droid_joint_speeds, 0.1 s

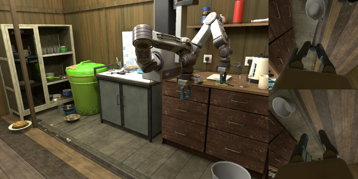R joints 140 45 57 134 70 -27 -7, 292 -210 888, 0 0 -100, 1 -100 0, 30. L joints 161 23 25 135 33 -31 0, 292 201 888, 0 0 -100, 0 -100 0, 14. Torso joints 521. Base. Camera 794 -996 1200, -71 64 -28, 67 74 -3

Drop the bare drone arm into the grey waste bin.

[-0.01, -0.02, 0.00, -0.04, 0.00, 0.00, -0.03, 0.58, -0.01, -0.01, 0.00, -0.03, 0.00, -0.01, -0.02, 1.00, 0.000, 0.059, -0.016, -0.11]
